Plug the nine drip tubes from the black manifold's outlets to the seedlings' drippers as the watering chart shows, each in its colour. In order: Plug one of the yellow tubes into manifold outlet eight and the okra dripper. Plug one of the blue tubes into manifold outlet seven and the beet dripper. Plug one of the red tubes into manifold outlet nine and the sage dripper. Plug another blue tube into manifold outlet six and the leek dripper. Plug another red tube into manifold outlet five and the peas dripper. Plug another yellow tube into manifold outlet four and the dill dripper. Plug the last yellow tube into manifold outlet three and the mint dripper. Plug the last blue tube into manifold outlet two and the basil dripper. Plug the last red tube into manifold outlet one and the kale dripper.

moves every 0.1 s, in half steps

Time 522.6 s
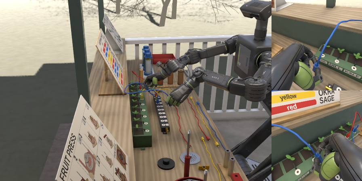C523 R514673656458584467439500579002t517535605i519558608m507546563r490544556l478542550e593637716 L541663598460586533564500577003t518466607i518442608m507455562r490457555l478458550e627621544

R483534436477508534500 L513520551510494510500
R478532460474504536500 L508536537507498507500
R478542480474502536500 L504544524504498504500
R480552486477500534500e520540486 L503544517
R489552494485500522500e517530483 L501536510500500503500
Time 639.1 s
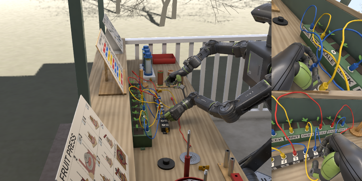C523 R555678681475589462417500555012t517528606i517567608m506544574r490540567l479539559e632628747 L534699629419552527532500595000t513463605i519441608m506455562r490457556l478458551e614664574

Lt505486493i503517488r500500499
Lt504490496i502513491m500499499r500499498l500500499
Lt504494498i502510493
Lt503493497i502510493r500500499
L501496496m500500501r500500501l501500500
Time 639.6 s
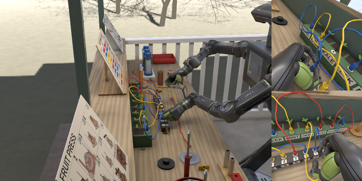C523 R555678681475589462417500555012t517528606i517567608m506544574r490540567l479539559e632628747 L534699629419552527532500595002t515465606i520441607m506454561r490456554l477458550e614664574

hold
hold
hold
hold
L499500501
L499500504
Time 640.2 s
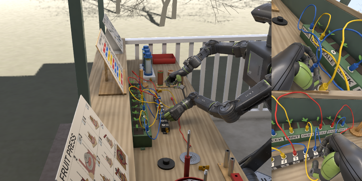C523 R555678681475589462417500555012t517528606i517567608m506544574r490540567l479539559e632628747 L533699629419552527532500595002t516465606i520441607m506454562r490456556l478458550e614664574

L500500506
L500502503
L501506499
L503508497
L503510497504500501500
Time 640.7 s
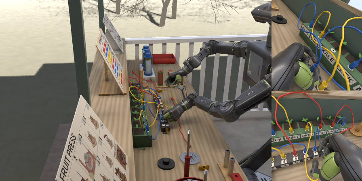C523 R555678681475589462417500555012t517528606i517567608m506544574r490540567l479539559e632628747 L533701630419552527532500595002t516465606i520441607m506454562r490456556l478458550e614665576

L503510497508500503500
L504506496507500502500
Lt501489495i501511493r500501500
Lt502487494i502513492
Lt502485492i502515490
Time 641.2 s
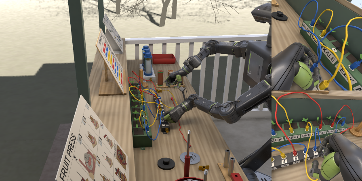C523 R555678681475589462417500555012t517528606i517567608m506544574r490540567l479539559e632628747 L533702630418549530532496595002t516465605i518441607m506454562r490457556l478458550e615666575

Lt503483491i504517488
L503502500499500499500t503480489i504519486
L503504500493500493500e493490510
L504506499486500486500
L506510497486498488500
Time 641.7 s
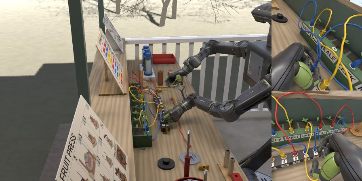C523 R555677681475589462417500555012t517528606i517567608m506544574r490540567l479539559e632628747 L533702630421555527532500595001t516464605i519441607m506454562r490457556l478458550e614664576

L506516497492498497500
L506520497
L507522496497500497500
L507526496
L503524497
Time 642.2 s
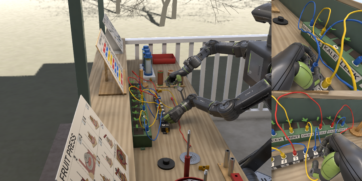C523 R555678681475589462417500555012t517528606i517567608m506544574r490540567l479539559e632628747 L533704630421556524532504595001t517464605i520441607m506454562r490457556l478458550e614664579

L506522497t503481489i503519489
hold
hold
hold
L504508496
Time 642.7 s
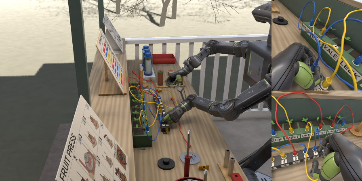C523 R555678681475589462417500555012t517528606i517567608m506544574r490540567l479539559e632628747 L533704630421557524532505595001t519463604i518440607m506454562r490457555l478458550e614664579

L503500497t501486493i503515491
L501498496t500495497i501506497
Lt500501500i500499500
L503498497t500503500i500497500
Lt500505500i500495500
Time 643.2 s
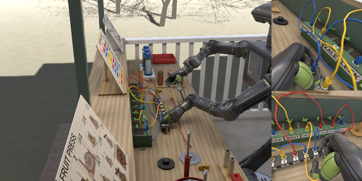C523 R555678681475589462417500555012t517528606i517567608m506544574r490540567l479539559e632628747 L533704630422558524532504595003t519465604i518439608m506454562r490457556l478458550e614664578

Lt499507501i499494499m500501505r500502504l500502503
Lt499507502m500501506r500501504l501503504
Lt499503502i499498500m500500506r500502508l500502504
Lm500500506r500501507
Lm500501505l501500505
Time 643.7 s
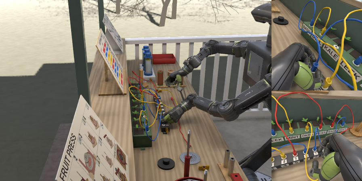C523 R555678681475589462417500555012t517528606i517567608m506544574r490540567l479539559e632628747 L533704630422558524531504595013t518472606i517433608m506455569r490460563l478460555e614664578

R503498500 L504496496m500501504r500500506
R503502506507496499500 L517488492m500501503r500500506
R503506511516492496500 L531480486500502500500l500500502
R504508518521490493500 L537474478492512491500r500500499e505510448
R507508521524486493500 L537470469483524483500e503504431
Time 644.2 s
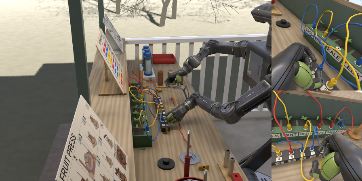C523 R555679684479593470414498551012t517528606i517567608m506544574r490540567l479539559e632627747 L539701627424561525535505593012t517472606i517433608m506457574r490460570l479461559e615666571

R505510523527486493500 L529474469478532480500e496488426
R504512524527486493500 L519478471476536478500r500500498
R504512524526486492500 L515480472476536476500
R505514526526486492500 L516480473475536474500
R507514524527486493500 L516480473475536474500
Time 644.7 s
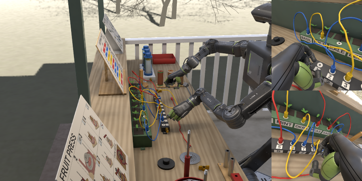C523 R556684692489599491407493537012t517528606i517567608m506544574r490540567l479539559e632626747 L546696620450581530565513575012t517472606i517433608m506457574r490460566l479461560e613660553

R507512524527486493500 L517482472478536474500e487458452
R505512523528486492500 L517482472476536476500e485454456
R505512523528484492500 L517482472475536474500
R505514523527484493500 L516484471472532474500
R507514524527486493500 L518488466469530474500
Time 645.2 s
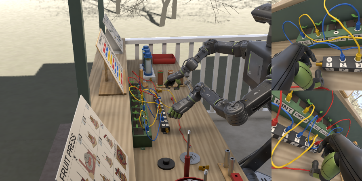C523 R558688700496599516403492521012t517528606i517567608m506544574r490540567l479539559e631626747 L551692612480596520588508546012t517472606i517433608m506457574r490460566l479461560e609648542

R507514524527486493500 L520492464466528477500
R505514523526486492500 L520494458464526477500
R505516523527488493500 L519498454459522478500e485456496
R508518523527488493500 L518502449456516484500e483452500
R508520523528488495500 L519506445454512487500
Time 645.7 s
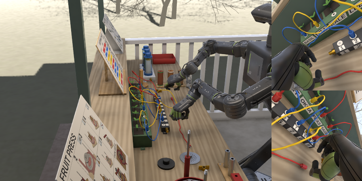C523 R559693708499592540400496507012t517528606i517567608m506544574r490540567l479539559e630627746 L557692599502599486597502524012t517472606i517433608m506457574r490460566l479461560e606637539

R507524521530490493500 L521512444454510487500
R507528521531492495500e482508487 L519518442452508488500
R508530520530494496500 L518526444451506489500
R507534518531496498500 L518538449451502489500
R508536517530496499500 L518546452452498491500
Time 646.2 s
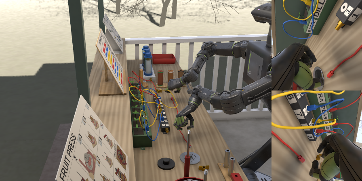C523 R561701715499576564400500499012t517528606i517567608m506544574r490540567l479539559e625630742 L562698582510582443599499517012t517472606i517433608m506457574r490460566l479461560e604636543

R507530513524498499500 L515544463462496495500
R506522509517500500500 L512534475473496498500
R504510504510500502500 L506518486484498498500
L503504494
hold
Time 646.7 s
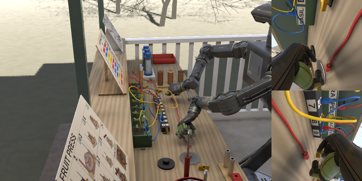C523 R562706718498567574400500498012t517528606i517567608m506544574r490540567l479539559e623634739 L564705576514567427598500520012t517472606i517433608m506457574r490460566l479461560e604641549

hold
hold
hold
L501500499
hold
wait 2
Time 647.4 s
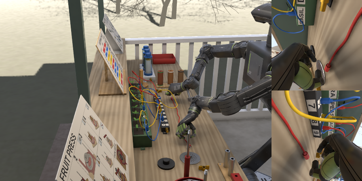C523 R562706718498567574400500498012t517528606i517567608m506544574r490540567l479539559e623634739 L564705576514567427598500520012t517472606i517433608m506457574r490460566l479461560e604641549

R501510501500498500500 L503510494500498500500
R500522506 L506524489e503508503
R498532507500496500500 L507532487500496500500e504512501
R498534507 L506534489503496500500e506516503
R501530504500496500500 L506530492
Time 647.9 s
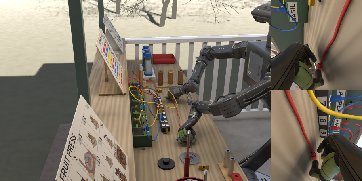C523 R561713720497567574400500495012t517528606i517567608m506544574r490540567l479539559e623637739 L565713574516567428598500522012t517472606i517433608m506457574r490460566l479461560e605644550

R500520500 L503520494500498500500
R501516499 L503516497
R501510499 L501512499
hold
R501510499t501504501i500496501 Lt501496501i500504501
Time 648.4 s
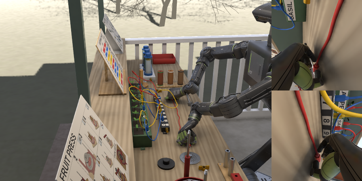C523 R561715720495567574400499494012t516528606i517567607m506544574r490540567l479539559e623638738 L565715573517567428597501523012t516472606i517433607m506457574r490460566l479461560e605645551

hold
hold
R504510499t502503500i501495500 Li501505500
Lt502498500
Rt502498500i501495500 Lt501502500
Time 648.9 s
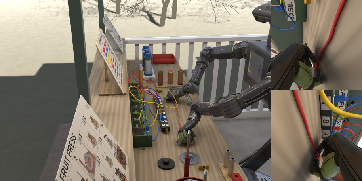C523 R560715720495567574400499494006t516532606i518564608m506544574r490540567l479539559e623638738 L565715573516567428597501523007t516468606i518436608m506457574r490460566l479461560e605645551

Rt501496500 Lt501503500i500505500
Ri501495500
hold
Rt501502500i501497499r500500499 Lt501497499i500503499
Rt502512496i502489495m500500497r500500497l500500498 Lt502488495i502511495m500500497r500500498l500500498
Rt503519491i504482489l501500497 Lt503481491i504518490r500500497
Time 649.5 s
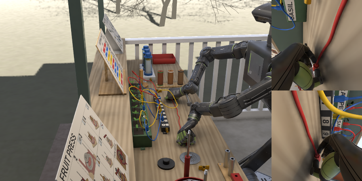C523 R560715720495567574400499494006t517532605i518561607m506544574r490540566l479539559e623638738 L565715573516567428597501523005t517467605i518438607m506457574r490460566l479461559e605645551

Rt503520490i504481489m500500497r500500497 L508510503500502497500t503481490i504519489m500500497l501500497
Ri504481489m500500497r500500497l501501497 Li504519490m500500497r500500497
Ri504482490m500500497r500500497 Lt502484492m500500497r500500497l501499498
R507508499m500500497r500500497l500500498 Lm500500497l500500498
R507498499m500500497r500500497l500500498 L507500502m500500497r500500497l500500498
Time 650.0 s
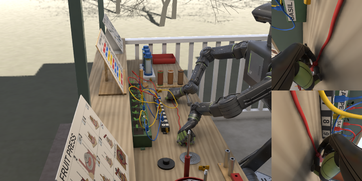C523 R560715720495567574400499494001t518536604i518560606m507544569r490540561l479540555e623638738 L565715573516567428597501523000t518463604i518439606m507457569r490460561l479460556e605645551

R507482496 L506482503i504519489m500500497l500500498
R506464494i504481488m500500497r500501497l500501498e498480507 L504466504
R503452494t500512493i503485491m500500497l500501498 L503454503t501486491i504517489m500500497r500499497l500499498
R504462496t499508496i502489494r500501497l500501498 L503464500t501490494i503513492m500500497l500499498
Rt499505497i501492496m500500497l500501498 L501482499t500495497i502509495l500499498
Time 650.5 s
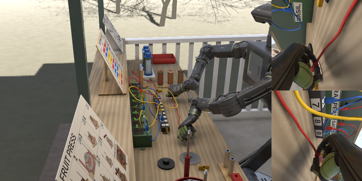C523 R561709719495567574400500494001t519536605i519559607m507544565r490541558l478541552e624634740 L565708574516567428597500522000t518463605i518440607m507457565r491460558l479460553e604642549

R501494499m500501498r500501499 Lt499496498i501508496m500499498r499499498l500499498
Rr500502499
Rt500509497i502490496 Lt500492496i501510496m500498499r499499499
hold
R507496499 L507496499501502501500t501491496r500498500
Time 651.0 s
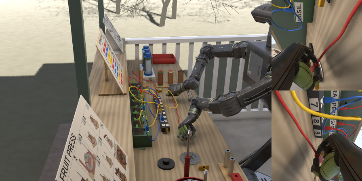C523 R561707719496567574400500494002t518535606i519559608m507545562r490542556l478542550e624634740 L565707574517567428597500523002t518465605i519441607m507455562r490459556l478458551e604642549

R531494500494502500500 L528494500507510502500
R558486502483504500500 L551490498516518502500e512488452
R571466501469504500500 L567480497524522502500e521480430
R566448500459504498500t501510495i502489494r499501500 L568466495532524505500t501490495i501510494m500500501e530474418
R540434498453504498500t501512493i502487492 L547448497540516503500t501487494i502512493
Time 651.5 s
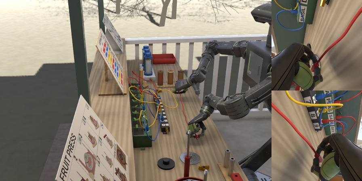C523 R575701719498581558400500497002t517535606i519558608m507545562r490543556l478542550e637627750 L578703575503579439600500506002t518465605i519441607m507454562r490457556l478458551e609638534

R509424492451502498500t501515492i502485491 L520436497544506502500t501485493i502514492
R485420481450504501500t502517490i501484489 L494428494544500502500t502483491i503516490
R474418473450506501500t503518489i502482488 L483428488545496501500t502482490i500518488
R462420464450510501500t503518490i502483488 L473426484545494501500t503483490e552458433
R453422460452514502500t502513493i502486491m500501499r500500499l500501500 L466426480545492504500t502487494i503514492m500500499r500499499e555460439
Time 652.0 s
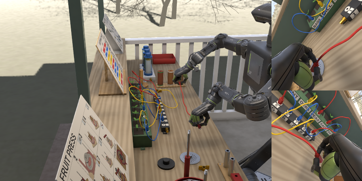C523 R571681712500599516400500503001t518535605i518558608m507545562r490543556l478542550e650618756 L577685574501597477600500506001t518464605i519441608m507454563r490457556l478458551e621627513

R434432455457518505500t501508496i502490495 L457430478542490504500t501492497i501510495l500499499e547468454
R416446453463526505500 L445440478538486505500t501492496
R402462450469532505500m500500501 L424450479534480506500
R399474445474538505500e406502455 L408462480531474506500r500501500l500501501
R412484429477542508500t501510495i502490494e405500445 L404472484527468508500
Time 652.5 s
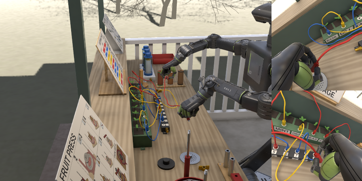C523 R550669699496599485403500526002t518534606i519558608m507546562r490543555l478542550e632618748 L561671571498600508598500520002t518465606i518441608m507455562r490456555l478457550e628623507

R431486414481546510500t501513494i502488493r500500501l501499501e409506438 L411480486522464509500t501489494i503511493m500500501
R455488402484546512500t501515492i503486491 L434484492521462510500t501487493i503513492
R469492391484546512500t502517491i504484489 L456486495518460510500t501485491i503515490e478506521
R475502388484542512500t502518490i504482488 L477488500517460512500t501486492i500515491e484502515
R475512388486536514500t502520488i504480486 L490492507517460512500t501491496i498511494m500500499r499499500l501499500
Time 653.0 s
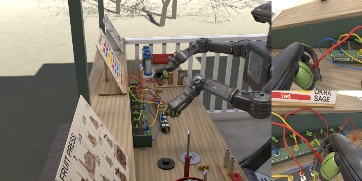C523 R532667669476593473425500566002t518535606i518558608m507546563r490543556l478542551e609621728 L540666569481595527583501555001t517464605i521441608m507454563r490457555l478458551e622624512

R475526391484530515500 L502498523518462513500t502492497i500510495
R473534395484524518500i504480486 L511498540520466517500
R472542405483518522500e469542416 L518502550517476517500
R472546413480514525500e481546426 L520508553514484517500
R473544432477508531500e492550443 L519520548515488519500
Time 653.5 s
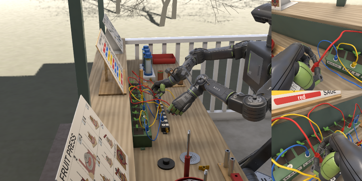C523 R523677641454582466441500581002t518535605i519558608m507546563r490543556l478542551e598632704 L542667579460585534565500576002t518465606i519441608m507455562r489456556l478458551e618630518

R472542451475504535500 L515530541515492519500
R469538463474500536500 L508540531515496519500
R468538464474498536500t502521487e520574469 L504546521514500514500
R468532467481500527500e520568461 L503542511510500510500t501490495i501510494m500500501l500501500
R468522470490500515500e512546452 L503532506504500507500t501491495i501509494
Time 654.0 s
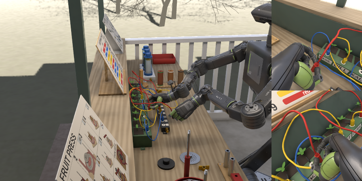C523 R514687628432555452442500582001t518535605i519558608m507546563r490543556l478542551e601649694 L543677587447574542562500578002t518465606i519441608m507455562r489456556l478458551e620641520

R471510475e504522458 L501522504
R480506486e499506467 L501514501501500501500
R490502496t502519489i504481488r500500499 L501506501
Rt502515492i503484491m500500499r500501499l500501499
Rt501511495i502488494r500501498
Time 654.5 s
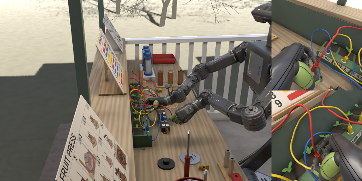C523 R509689624431553451442500581002t518535606i518558608m507546563r490543556l478542551e601651687 L543681587446572543562500578002t519465606i519441607m507455563r489456556l478458551e621643520

Rt501510495i502489494r500501499
hold
Rm500500501
R500498503 L503496503
hold
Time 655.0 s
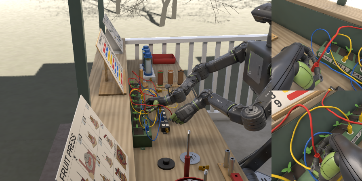C523 R509689624431553451442500581002t518535606i518558608m507545562r490544555l478542550e601651687 L543681587446572543562500578002t519465606i519441607m507455563r489456556l478458551e621643520

L503496503
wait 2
R499502499
R497506497
R499508499
R501510499
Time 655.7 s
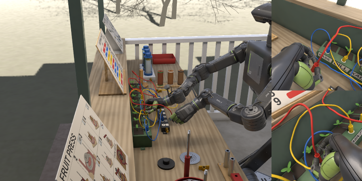C523 R508691624431553451442500581002t518535606i518558608m507546563r490544555l478542550e601652686 L543681588446572543562500578002t519465606i519441607m507455563r489456556l478458551e621643520

R503510497508500503500
R503508497517500506500
R504506499513500504500t500511494i502488493r500499501l500499501
Rt501514493i503486492
Rt501516492i503484491
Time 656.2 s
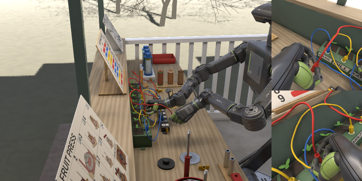C523 R508692623429554455442492581002t518535606i518558608m507546563r490543556l478542551e601653683 L543681588446572543562500578002t519465606i519441607m507455563r489456556l478458551e620643520

Rt501518490i504482489 Lt499491496
R501502501501500501500t502521488i505480487
R503504503507500499500t502522487i504479486
R506506503513500496500
R506510503513500499500
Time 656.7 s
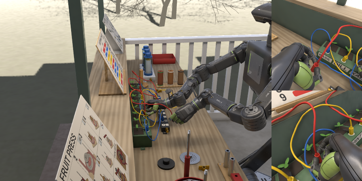C523 R508693623430557458442488580001t519536606i518558608m507546563r490543556l478542551e601652682 L543681588446572543562500578002t517465606i519441607m507455563r489456556l478458551e620643520

R506516503508500503500
R506520503
R504522504503502500500
R503526503
R504528501
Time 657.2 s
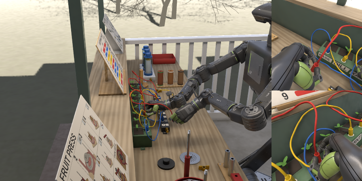C523 R508694624428557461443483580001t522536606i518558608m507546563r490543556l478542551e602653680 L543681588446572543562500578002t517465606i519441607m507455563r489456556l478458551e620643520

R504522501
hold
hold
R503508503
R503500503t500520487e496492507
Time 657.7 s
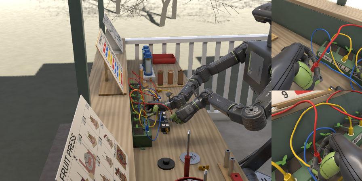C523 R508695624429558461442483580001t521536606i518558608m507546563r490543556l478542551e602653680 L543681588446572543562500578002t517465606i519441607m507455563r489456556l478458551e620643520

R503498503t498514492i503485490m500499503r500499502l501500501e494492503
R503498503t497502498i501497497m500499506r500498506l501498505e499498501
R503498503t496493500i499507499m500499509l501499505
Rt496492501i498508500m500500506r500498507l501498507
Rt496491501i498508500m500500506r500499505
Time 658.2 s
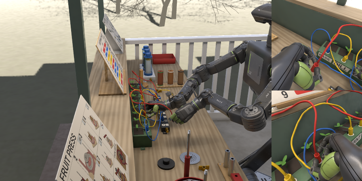C523 R508695624429558461443483580010t518530606i518565607m507544571r490540564l479539557e601652681 L543681588446572543562500578002t517465606i519441607m507455563r489456556l478458551e620643520

Rt498493501i499504500m500499503r500499503
Ri500501500r500500502
Ri500499500
hold
R503496503t500500501
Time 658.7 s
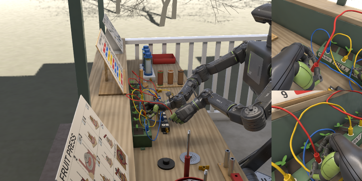C523 R508695624429558461443483580015t517525607i517567607m507543574r490540566l479539559e601652681 L543681588446572543562500578002t517465606i519441607m507455563r489456556l478458551e620643520

R511486509t500501500
R521472516500498500500
R532456522500496497500t500502499
R541442525502492493500t500502500 L503498509
R546426528507486485500e496460573 L505498528503492506500
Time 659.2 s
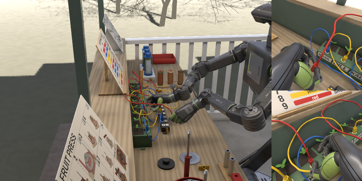C523 R515686628432560459440485578013t517527606i517566607m507543574r490540566l479539559e601650692 L543681588446572543562500578002t517465606i519441607m507455563r489456556l478458551e620643520

R550420532509480478500t501501500e496444579 L508498554507482513500
R559440549510480476500e507448588 L506502581510474519500t501490495i502511494
R567470569512482478500e521462591 L503510595511470523500t501491496i501510495e473572616
R569492577510486479500e532472591 L490526590511468523500t501489495i501511494e498592627
R568502579510488482500e541476586 L478546572511472520500t501487493i502513492e518590622
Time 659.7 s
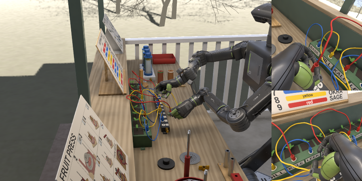C523 R533675644454577456425492566012t518528606i517566607m507543574r490540566l479539559e605638716 L541685610424556532540501592002t518465606i518441608m507455563r489456556l478458551e615659545

R568506579512488483500e545476581 L471560550508480514500t502485491i504515490e517560598
R569506577512488480500 L468566533506486509500t502483490i504517489
R568504576510490482500 L473554521t502481489i504519487
R564504575510490485500 L484536512t502480488
R553504560509490486500 L493516504
